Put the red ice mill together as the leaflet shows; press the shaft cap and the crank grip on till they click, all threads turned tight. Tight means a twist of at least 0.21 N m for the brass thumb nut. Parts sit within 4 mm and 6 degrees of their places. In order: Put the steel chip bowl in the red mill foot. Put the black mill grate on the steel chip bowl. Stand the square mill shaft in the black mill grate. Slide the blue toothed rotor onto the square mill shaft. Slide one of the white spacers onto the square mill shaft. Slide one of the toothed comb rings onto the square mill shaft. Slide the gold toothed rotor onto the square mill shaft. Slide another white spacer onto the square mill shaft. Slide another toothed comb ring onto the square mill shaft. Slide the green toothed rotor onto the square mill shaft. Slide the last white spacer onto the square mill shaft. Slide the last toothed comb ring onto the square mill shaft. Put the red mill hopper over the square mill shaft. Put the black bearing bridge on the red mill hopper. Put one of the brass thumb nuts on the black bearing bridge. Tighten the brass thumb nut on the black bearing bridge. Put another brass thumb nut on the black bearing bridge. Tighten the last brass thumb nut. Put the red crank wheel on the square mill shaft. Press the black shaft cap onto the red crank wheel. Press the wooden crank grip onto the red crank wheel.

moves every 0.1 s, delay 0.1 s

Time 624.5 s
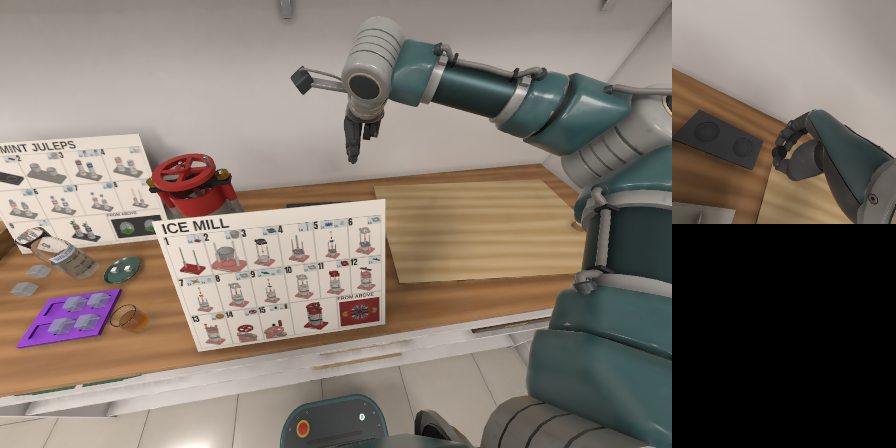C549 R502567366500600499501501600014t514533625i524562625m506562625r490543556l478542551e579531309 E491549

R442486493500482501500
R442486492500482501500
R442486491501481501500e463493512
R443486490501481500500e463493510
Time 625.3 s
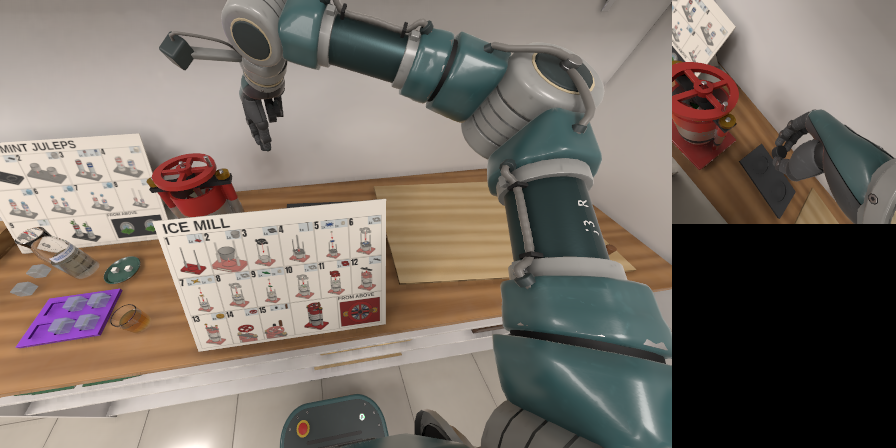C549 R455556359500600499451501587014t514533625i524562625m506562625r490543556l478542551e549525319 E491549

R444486486500481501500e455498502
R444486486500482501500e453499499
R444487485500482501500e451500496
R446490485500482501500
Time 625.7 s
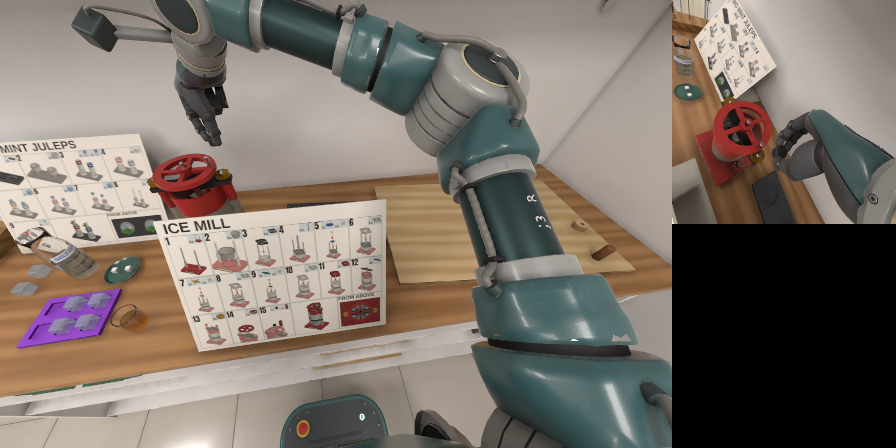C549 R433551354500600498429501571014t514533625i524562625m506562625r490543556l478542551e530524319 E491549

R456502488500485501500e462504494
R469515492501490501500e477504496
R486521496501495500500e491506500
R496520498e501507502
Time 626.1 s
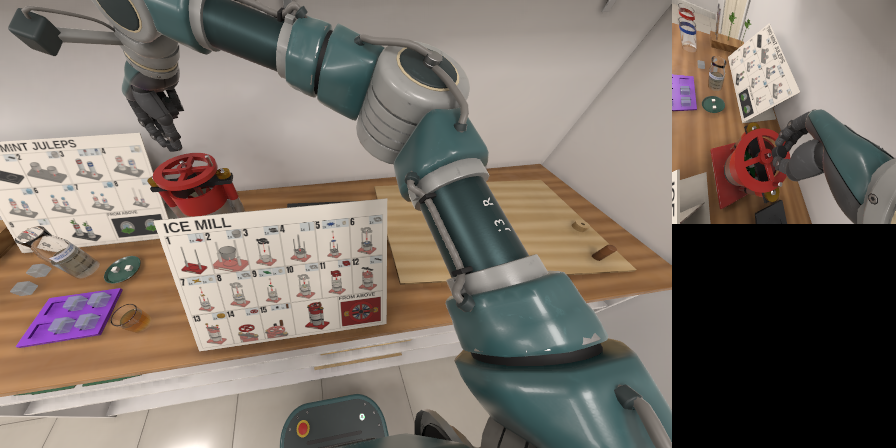C549 R417553350500600499417501556014t514533625i524562625m506562625r490543556l478542551e515524317 E491549

R501512499500500501500
R501505499
R500500499
hold
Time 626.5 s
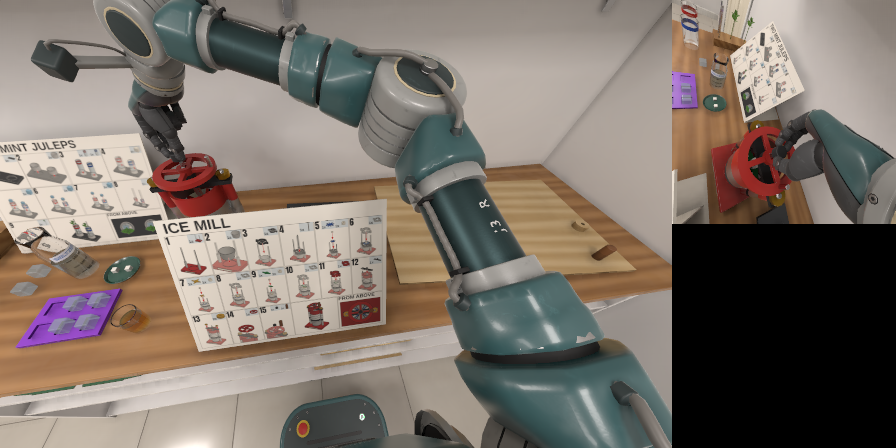C549 R416557350500600498417500556014t514533625i524562625m506562625r490543556l478542551e515526317 E491549

hold
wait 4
R501500499
hold
hold
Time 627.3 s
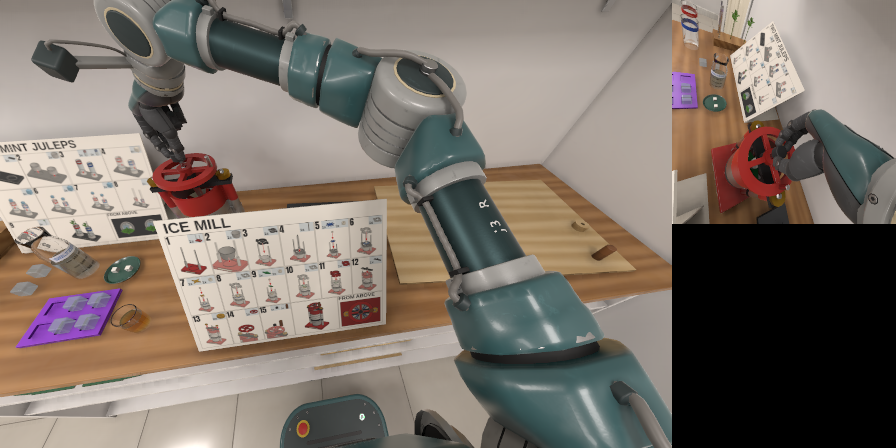C549 R416557350500600498417500556014t514533625i524562625m506562625r490543556l478542551e515526318 E491549

hold
R501501498500500499500
R502502498501500499500
R501503499501500499500
hold
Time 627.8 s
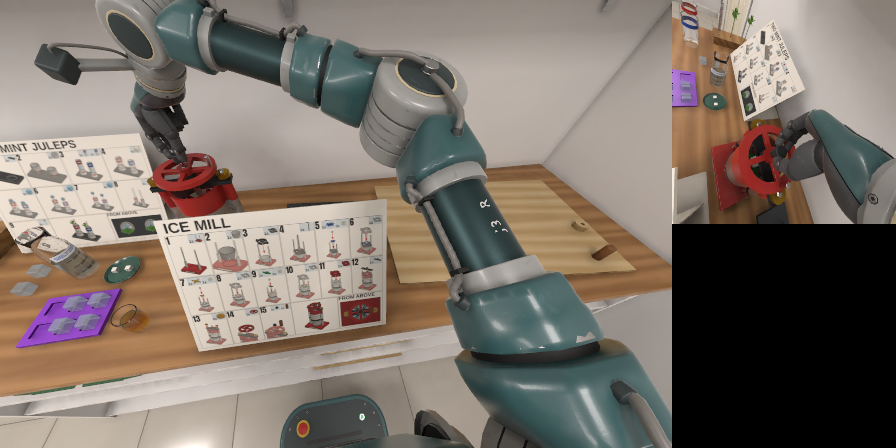C549 R417558350500600499417501556014t514533625i524562625m506562625r490543556l478542551e516526318 E491549

R499501499
R499501498
hold
R500501497
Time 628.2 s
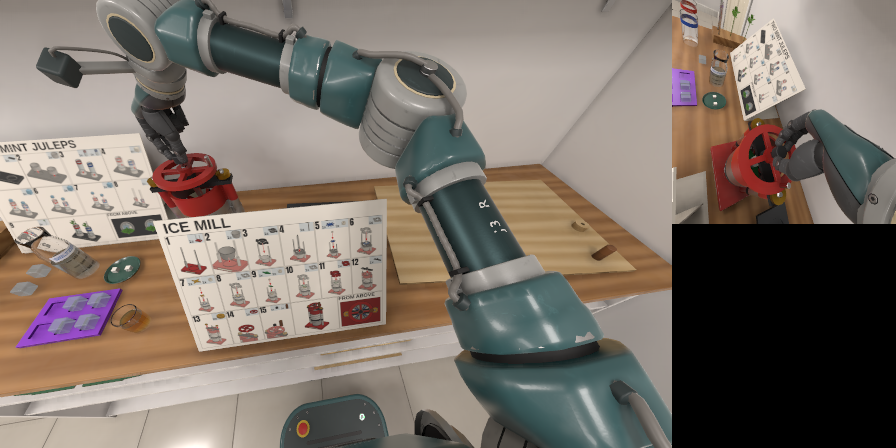C549 R417559350501600499417501556014t514533625i524562625m506562625r490543556l478542551e515527318 E491549

hold
R501500498
R502501500
hold
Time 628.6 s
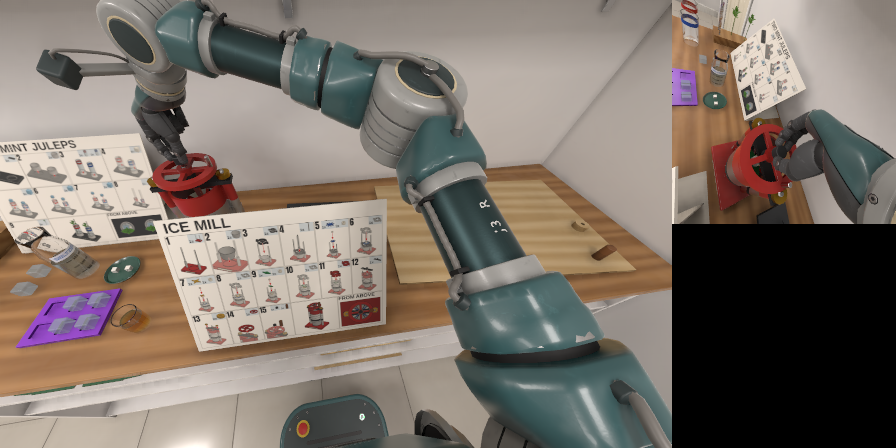C549 R417559350501600499417501556014t515533625i524562625m506562625r490543556l478542551e516527318 E491549

R500501500
R499501500
hold
R499502499
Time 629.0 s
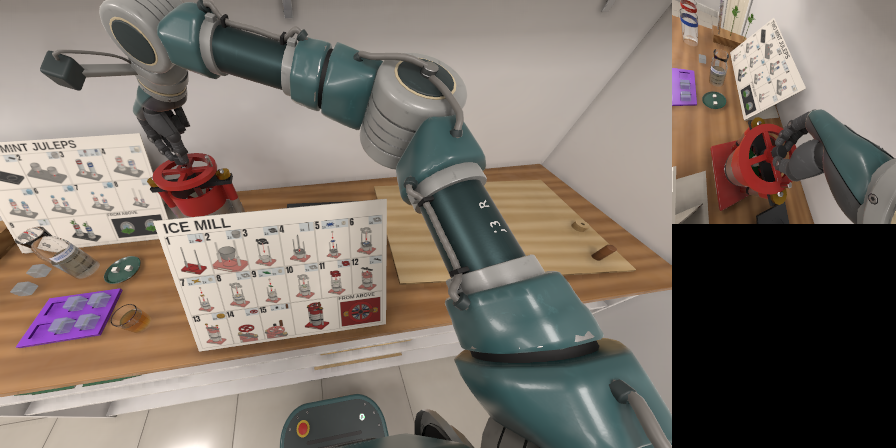C549 R417559350501600499417501556014t515533625i524562625m506562625r490543556l478542551e516527318 E491549

R499502498
R500503498
hold
hold
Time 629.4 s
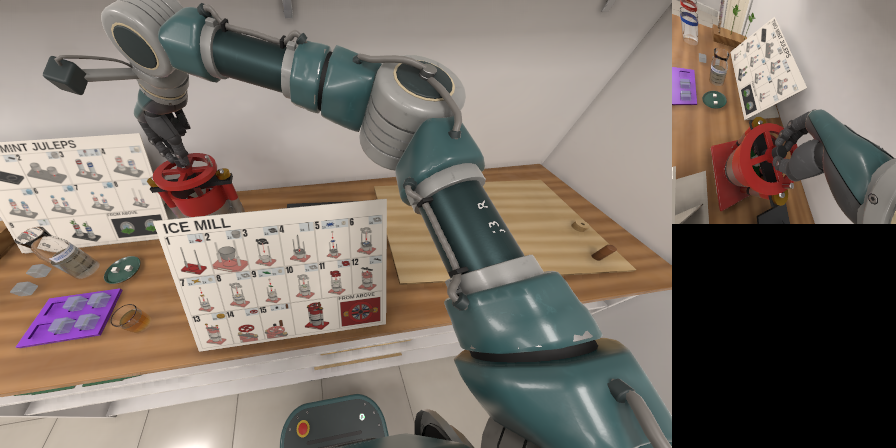C549 R417560350501600499417501556014t515533625i524562625m506562625r490543556l478542551e516528318 E491549

R500499498
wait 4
R500502499t503522492i498489497m500490496
R500505499500500499500t503528488i497486495m500487494
R500507499i497485495
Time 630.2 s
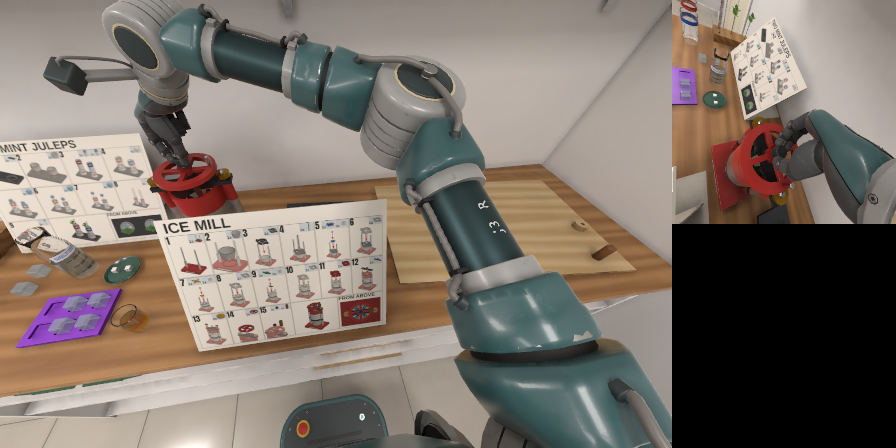C549 R417561350501600499417501556014t515533625i524562625m506562625r490543556l478542551e516528318 E491549

R499507498t503528488m499486493
R500509498m499486494
R500510499
hold
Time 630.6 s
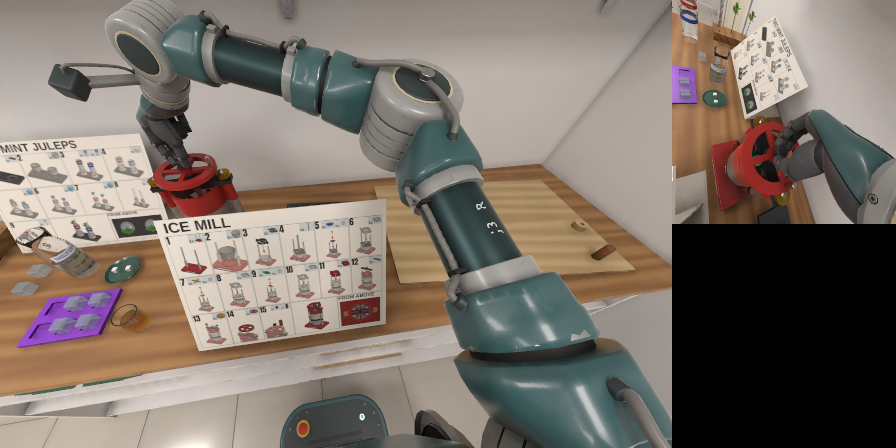C549 R417562350501600499417501556012t515535624i523562625m506561625r490543556l478542551e516529319 E491549

R500508499
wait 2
R500504499
R500499499
R500495499
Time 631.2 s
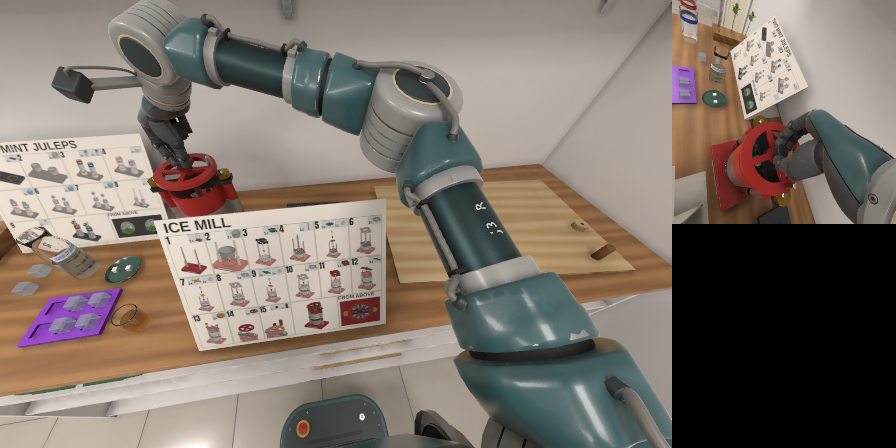C549 R417562350501600500417501556012t515535624i523562625m506562625r490543556l478542551e515529319 E491549

R500492498
hold
hold
R500496498
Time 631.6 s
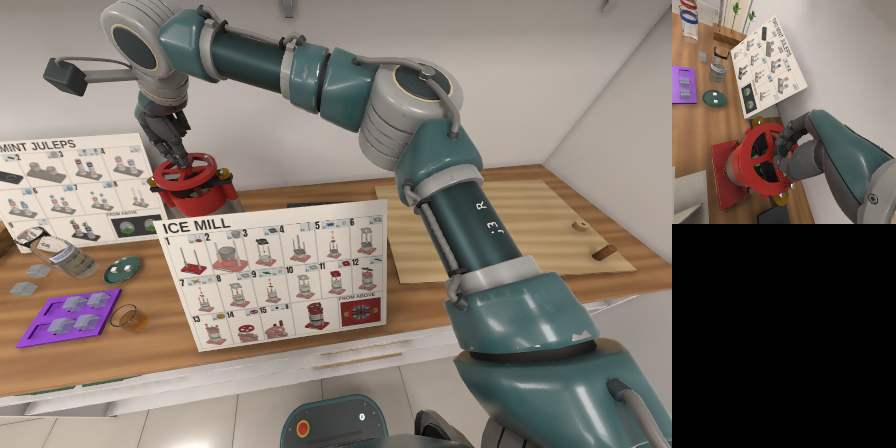C549 R417561350502600499417502556012t515534624i523562626m506562625r490543556l478542551e516528318 E491549

hold
Rt502527489i498484494
hold
hold
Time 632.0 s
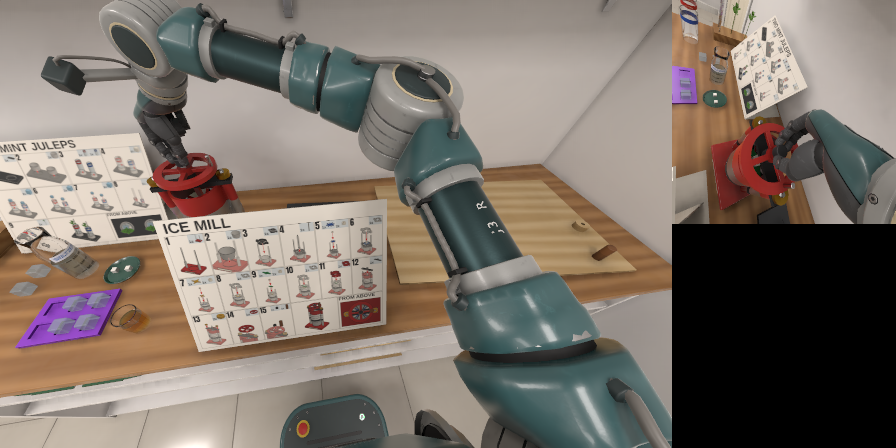C549 R417560350502600499417502556013t515534624i524562626m506562625r490543556l478542551e515528318 E491549

R500499498500501500500
R500501498500502500500
R500503499500503500500
R500504499
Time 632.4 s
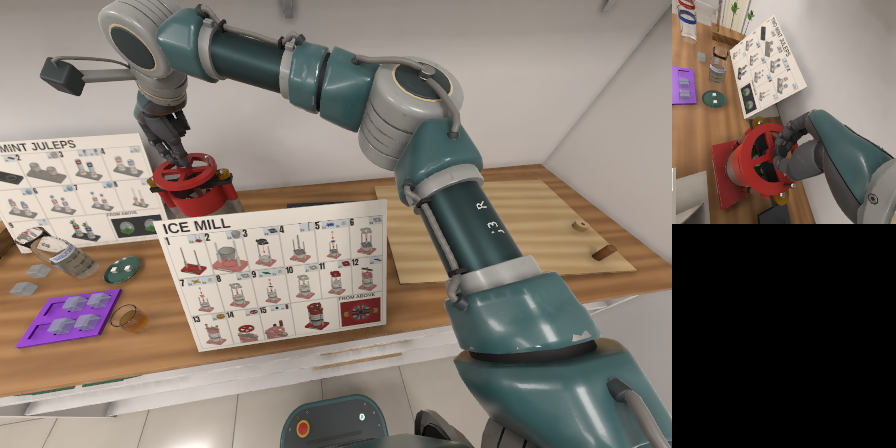C549 R417561350502600499418502557012t514534624i524561625m506562625r490543556l478542551e515528318 E491549

R500503499500502500500
hold
hold
hold
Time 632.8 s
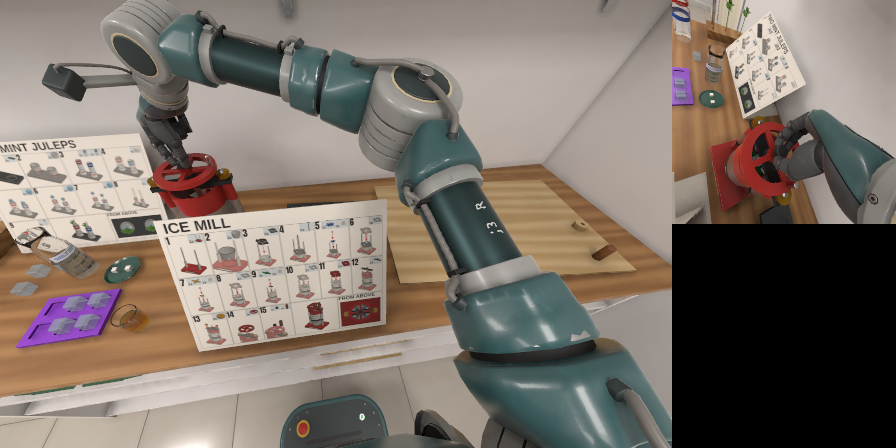C549 R417562350501600499419501559012t514534624i524560625m506561625r490543556l478542551e515528318 E491549

hold
Rt501515495i498493497m500493497
Rt500501500i500500501m500499500
Rt500499500i500501500m500501500
Rt500499500i500502500m500502500
Rt500499500m500502500
Rt500498500i500503500m500503500
Rt501491499i500509500m500509500r500498503l501498502
Rt501490499i500511500m500510500r500499503l501497503
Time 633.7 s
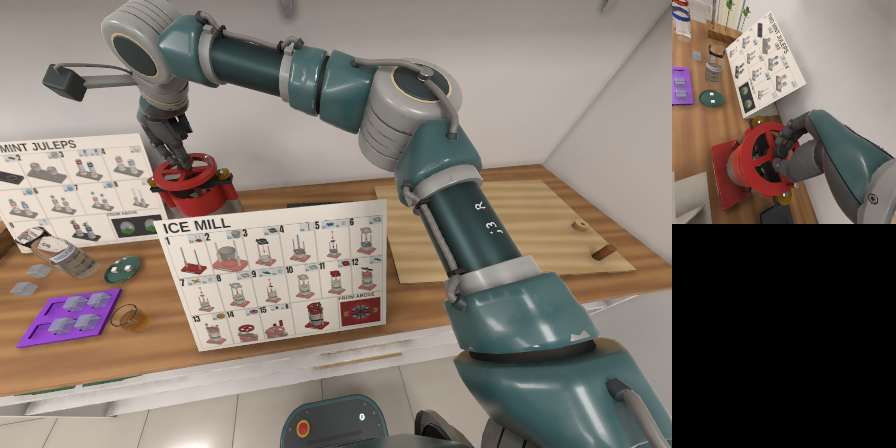C549 R417562350501600499419502559020t514530625i524564625m506565625r490543556l478542551e515528318 E491549

Ri499507500m501506500r500498506l500498505
Rt500497500i499502500r500500504
Rr500500503l500500502
Rr500500502l501500502
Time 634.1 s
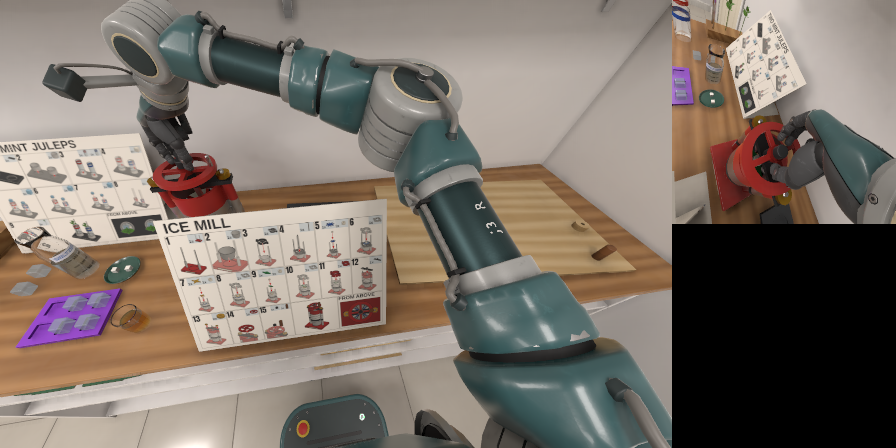C549 R417562350501600499419502559037t515521624i523573625m507573625r490541562l478539556e515528318 E491549

R500494498r500500502
R501484498r500500502l501500502
R510477500501503500500r500500502e506486497
R526477503501507500500l500500502e520483499
R542485506500512500500r500499501e535487502
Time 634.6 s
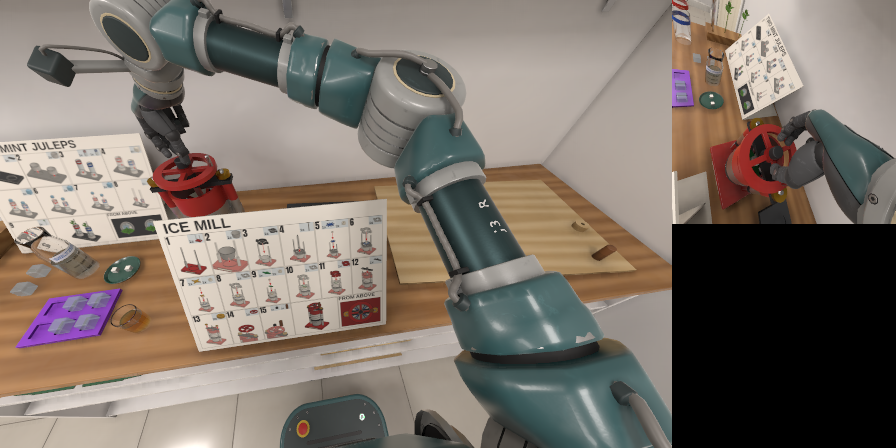C549 R418557350501600499420502560036t515521624i523573625m507573625r490541565l479539558e516525317 E491549

R551498509500515500500r500499501e543495504
R554507510500516500500t501502500i500499500m500499500e547498503
R555511509500516500500t501510498i500496499m500496499r500500499l500501498e548500501
R555511508500516500500t500503500i500499500m500499500r500499500l501500500e546502499
